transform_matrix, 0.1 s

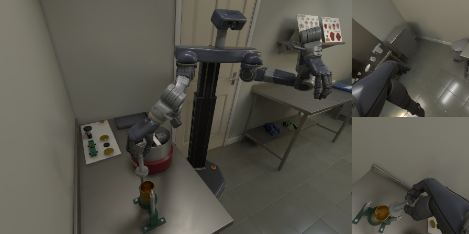R 636 -461 318, 2 -6 -100, 27 -96 6, 10, tips 16 34 124, 23 59 125, 6 59 125, -10 43 56, -22 42 51. L 488 253 498, 0 0 -100, -100 0 0, 96, tips 15 12 123, 21 -106 124, 4 -106 125, -13 -107 122, -28 -104 102. Base. Camera 1101 -406 734, -86 12 -49, 12 99 4
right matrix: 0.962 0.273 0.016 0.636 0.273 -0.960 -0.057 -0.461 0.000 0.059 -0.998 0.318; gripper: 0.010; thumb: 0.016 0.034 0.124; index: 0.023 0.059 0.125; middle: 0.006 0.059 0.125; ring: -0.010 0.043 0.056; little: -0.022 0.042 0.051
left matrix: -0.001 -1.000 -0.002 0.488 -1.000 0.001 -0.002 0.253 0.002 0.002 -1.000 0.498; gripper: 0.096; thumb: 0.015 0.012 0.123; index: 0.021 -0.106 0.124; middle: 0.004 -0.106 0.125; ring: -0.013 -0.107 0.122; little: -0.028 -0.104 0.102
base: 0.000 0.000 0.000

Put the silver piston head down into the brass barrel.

right matrix: 0.952 0.306 0.017 0.651 0.307 -0.950 -0.057 -0.447 -0.001 0.059 -0.998 0.292; gripper: 0.000; thumb: 0.015 0.049 0.119; index: 0.023 0.052 0.122; middle: 0.006 0.051 0.122; little: -0.021 0.042 0.051
left matrix: -0.001 -1.000 -0.001 0.488 -1.000 0.001 -0.003 0.253 0.003 0.001 -1.000 0.498
